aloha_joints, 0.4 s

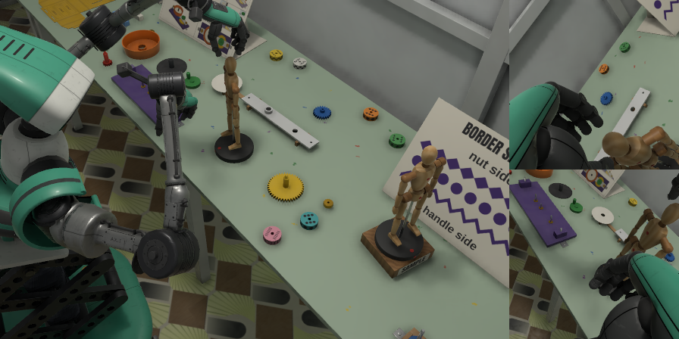R joints 120 57 -53 115 118 -92 31, 400 -116 293, -25 14 -96, 71 70 -9, 60, tips 15 9 125, 21 84 126, 4 84 125, -13 85 121, -28 87 109. L joints 135 9 -66 61 73 -98 37, 619 -7 359, 2 2 -100, -98 21 -1, 35, tips 15 -21 124, 22 -72 126, 3 -72 126, -13 -67 122, -28 -69 110. Torso joints 104. Base. Camera 169 -1027 1126, 31 60 -74, 89 -46 0
[2.350, 0.162, -1.155, 1.058, 1.281, -1.709, 0.645, 0.37, 0.015, -0.021, 0.124, 0.022, -0.072, 0.126, 0.003, -0.072, 0.126, -0.013, -0.067, 0.122, -0.028, -0.069, 0.110, 2.097, 0.993, -0.925, 1.999, 2.060, -1.613, 0.536, 0.63, 0.015, 0.009, 0.125, 0.021, 0.084, 0.126, 0.004, 0.084, 0.125, -0.013, 0.085, 0.121, -0.028, 0.087, 0.109, 0.104, 0.000, 0.000, 0.000]

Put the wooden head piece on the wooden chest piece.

[2.509, 0.262, -1.168, 1.025, 1.413, -1.804, 0.559, 0.67, 0.015, -0.007, 0.124, 0.021, -0.087, 0.126, 0.004, -0.087, 0.126, -0.013, -0.087, 0.122, -0.028, -0.087, 0.110, 2.095, 0.993, -0.926, 2.000, 2.059, -1.611, 0.536, 0.63, 0.015, 0.010, 0.125, 0.021, 0.085, 0.126, 0.004, 0.084, 0.126, -0.013, 0.085, 0.122, -0.028, 0.087, 0.110, 0.105, 0.000, 0.000, 0.000]
